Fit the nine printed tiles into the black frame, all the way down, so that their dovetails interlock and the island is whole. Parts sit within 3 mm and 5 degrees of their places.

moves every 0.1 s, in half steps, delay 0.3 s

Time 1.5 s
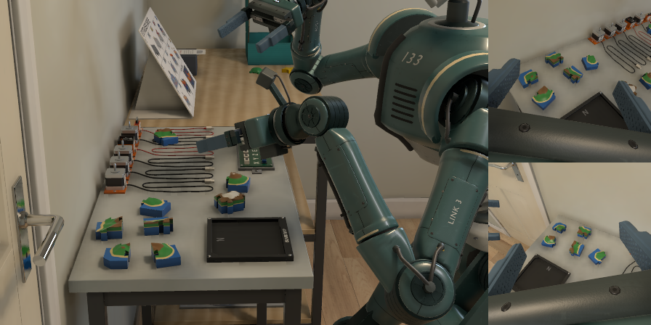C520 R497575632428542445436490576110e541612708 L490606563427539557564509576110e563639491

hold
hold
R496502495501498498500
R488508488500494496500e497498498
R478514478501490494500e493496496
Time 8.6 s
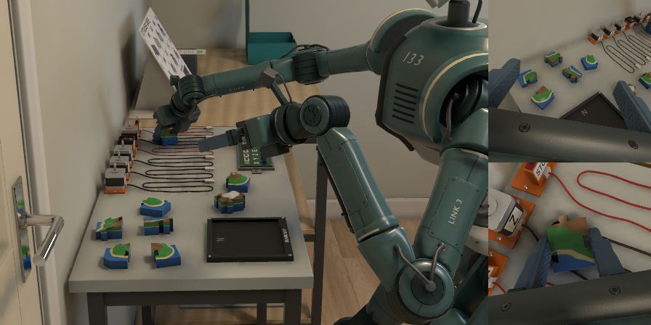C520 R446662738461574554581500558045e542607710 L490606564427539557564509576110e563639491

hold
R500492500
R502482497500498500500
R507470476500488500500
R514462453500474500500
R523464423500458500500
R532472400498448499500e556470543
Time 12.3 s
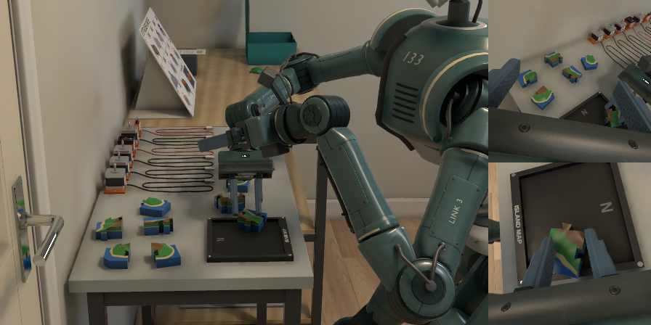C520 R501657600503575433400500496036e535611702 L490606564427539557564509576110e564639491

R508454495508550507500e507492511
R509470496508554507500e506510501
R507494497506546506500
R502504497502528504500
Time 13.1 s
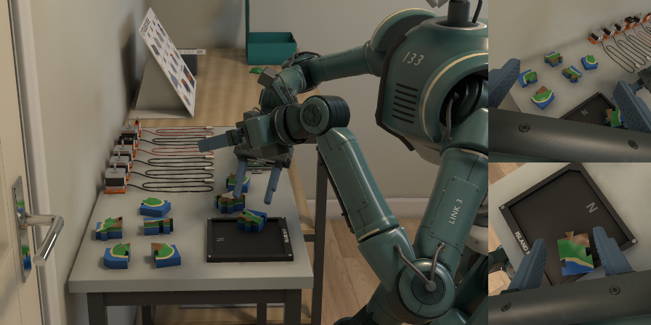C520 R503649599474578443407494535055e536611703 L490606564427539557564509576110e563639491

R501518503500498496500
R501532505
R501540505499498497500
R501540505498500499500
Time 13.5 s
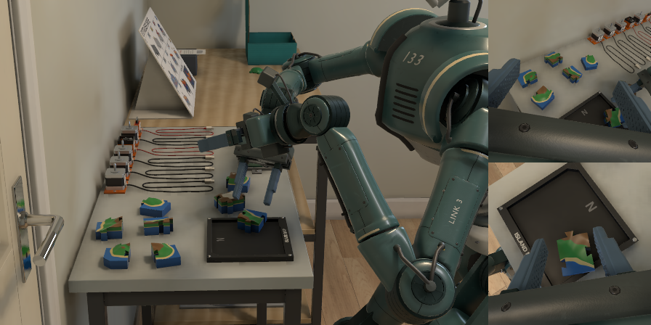C520 R503650599474578443407495536055e536611703 L490606564427539557564509576110e563639491

R500536504
R501526503
R501514503
hold
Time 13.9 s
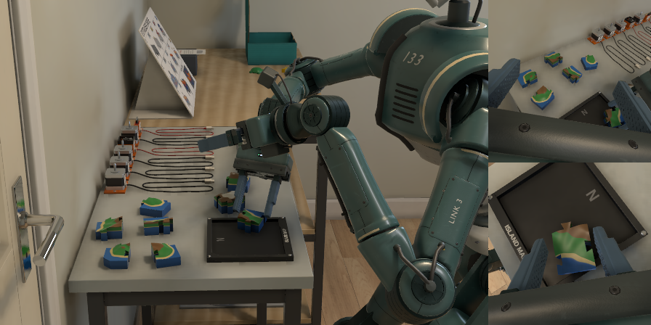C520 R503658600476578442406496535055e538614704 L490606564427539557564509576110e563639491

hold
R500500500500500500481
hold
hold
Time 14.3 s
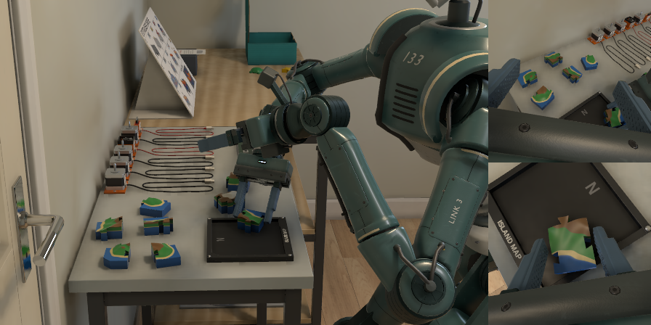C520 R503660601475578442406496535055e539615704 L490606564427539557564509576110e563639491

hold
hold
hold
R498488499500496500500
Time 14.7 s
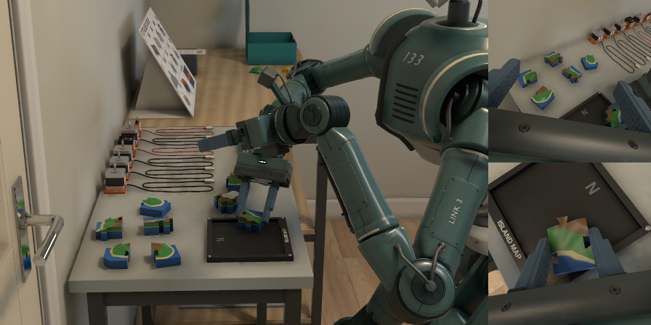C520 R503660601475578442406496535044e539615704 L490606564427539557564509576110e563639491

R497476498497490501500
R493476496491472499500
R489484496485452498500
R486494496483450497500
R490508497485460498500
R497514498491476499500
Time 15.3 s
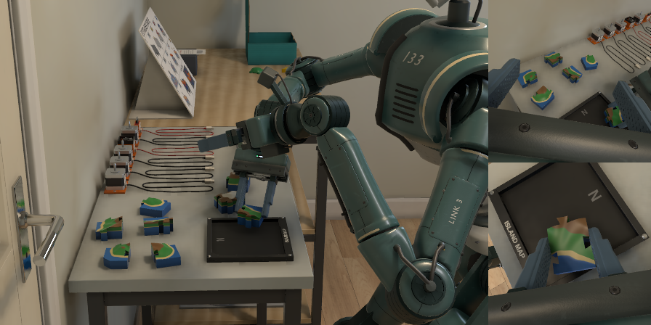C520 R502657600481576438403497526044e538613704 L490606564427539557564509576110e563639491

R500510500496490500500
R500502500
hold
hold
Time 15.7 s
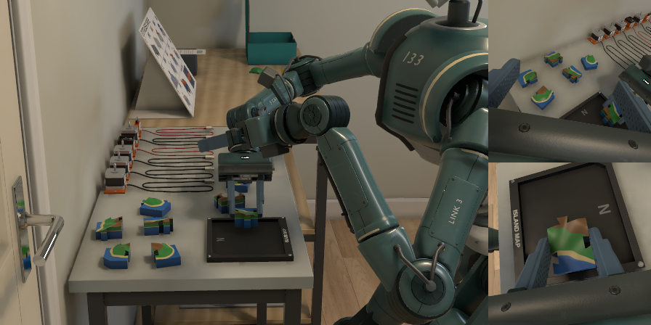C520 R500658600502570428400500498044e537613703 L490606564427539557564509576110e563639491

hold
R501502498501502498500
R501506498
R500510500
R500512500
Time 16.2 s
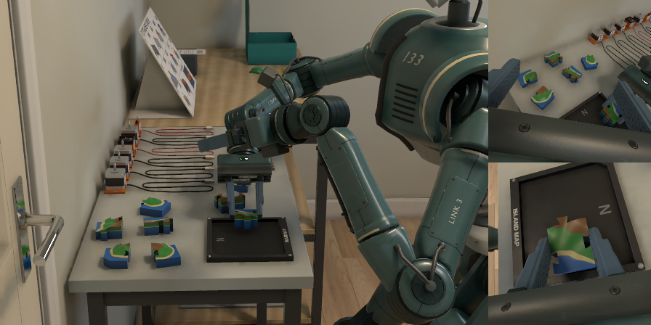C520 R500658600502569428400500497044e537613703 L490606564427539557564509576110e563639491

R500512500
R501512503
R501508503
hold
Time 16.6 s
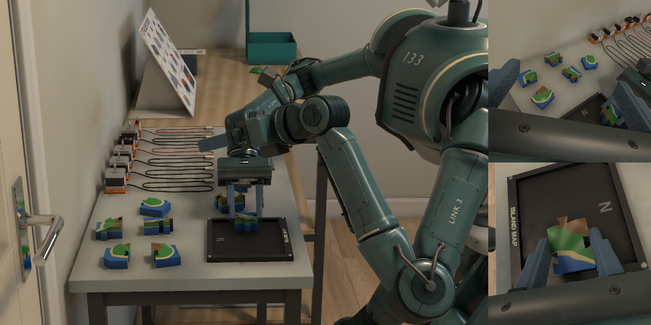C520 R500660599502570428400501498044e537614703 L490606564427539557564509576110e563639491

hold
R499502502500500500510
R499502502500500500508
hold
hold
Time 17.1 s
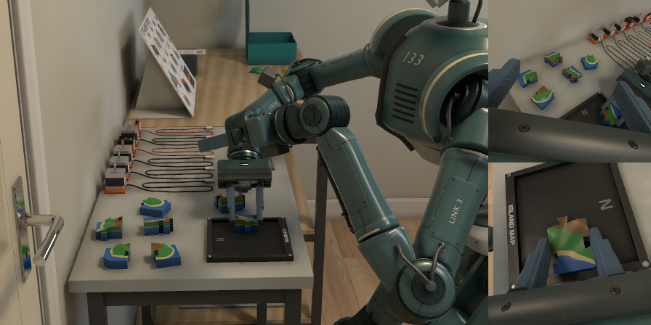C520 R500661600502569428400501498044e537615703 L490606564427539557564509576110e563639491

R501498498
R500490500
R499478509504494500508
R500464531512480503500
R501460554521462503500
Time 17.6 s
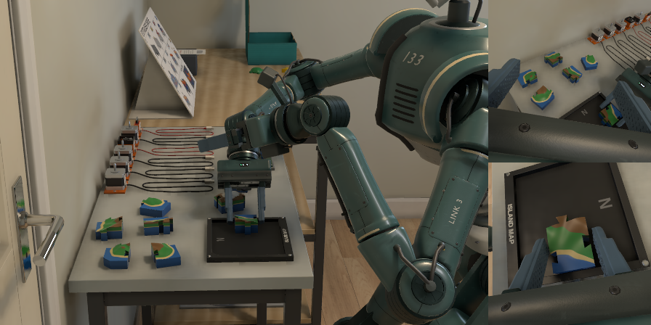C520 R500661600502570428400501498052e537615703 L490606564427539557564509576110e563639491

R500466579531444507500
R498474597535432512500
R496484605536428517500
R495492606536428521500
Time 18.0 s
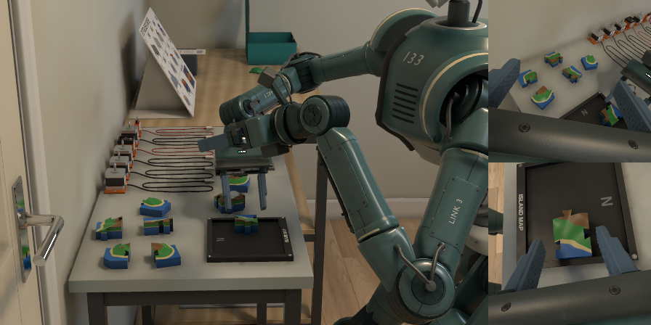C520 R500656604508574433401500488060e536610703 L490606564427539557564509576110e563639491

R491496604534428525500
R489500605529426529500
R486504601523428532500e520468528
R485508596520432533500
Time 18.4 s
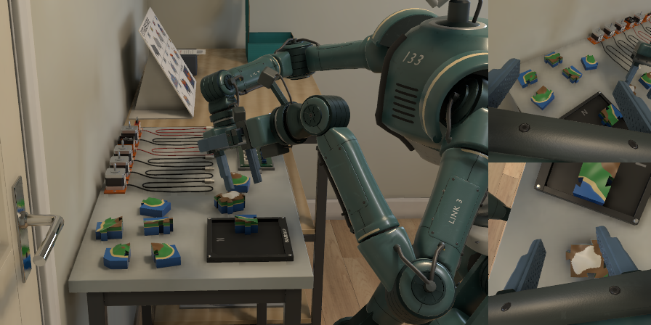C520 R500651626525590466421499439060e532601703 L490606564427539557564509576110e563639491

R485512584516438533500
R489514566508450526500
R494514541504468516500
R496512519502484508500
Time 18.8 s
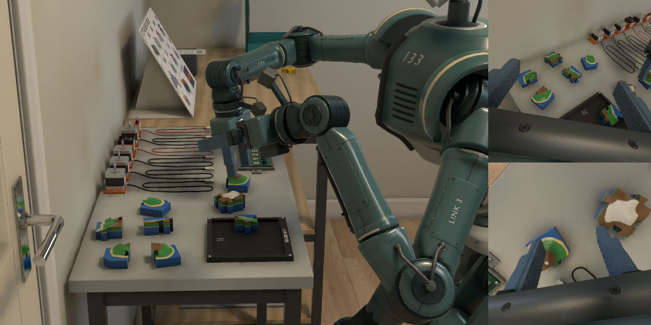C520 R497651645516598491456499410060e536595709 L490606564427539557564509576110e563639491

R498508503
hold
hold
hold
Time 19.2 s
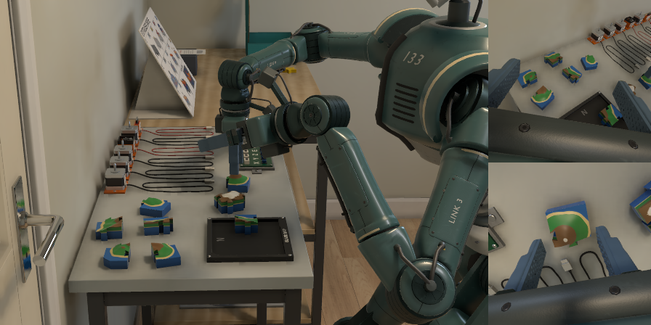C520 R495654657500600500486500401060e543595714 L490606564427539557564509576110e564639491

R504510498
R507522497500502500500
R507536497
R501542498
R500534500
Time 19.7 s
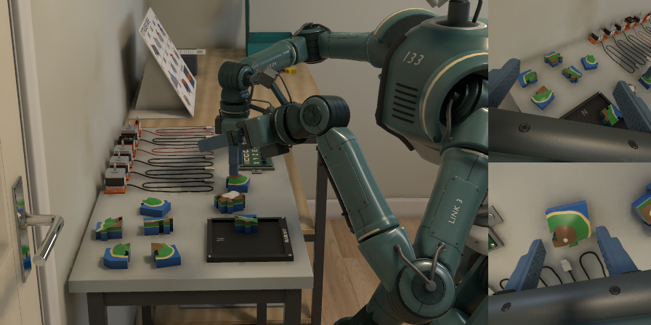C520 R495655657500600500487500401060e543595714 L490606564427539557564509576110e563639491

R500520500
hold
hold
R500500500
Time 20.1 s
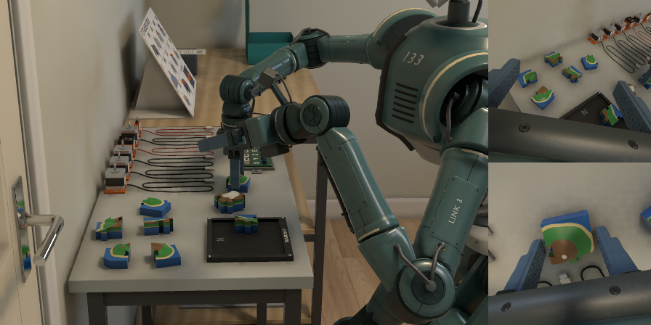C520 R496663657500600500486500401060e543598714 L490606564427539557564509576110e563639491

R500500500500500500481
hold
hold
hold
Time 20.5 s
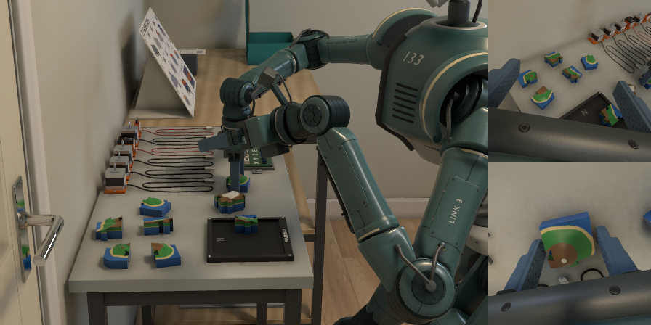C520 R496664657500600500486500401060e543598714 L490606564427539557564509576110e563639491

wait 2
R500492500
R499480497500504500500
R498466485500524500500
R495456469500546500500
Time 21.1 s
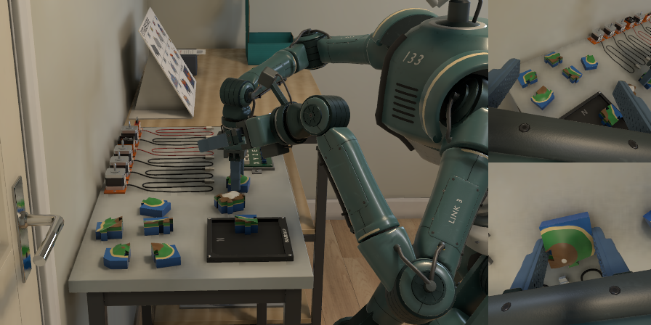C520 R496664657500600500486500401050e543598714 L490606564427539557564509576110e563639491

R495460457500566500500
R493468449502578501500
R494480448502580501500
R492484447500582500500
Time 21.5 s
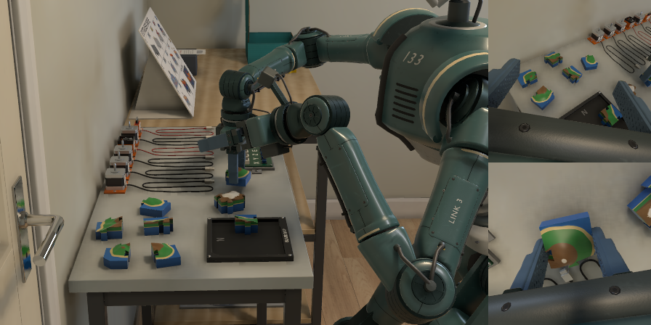C520 R495658653500600500470500405050e541597712 L490606564427539557564509576110e563639491

R494488448499582502500e468500467
R494490448499582502500
R493492445500584500500
R493492445500584500500
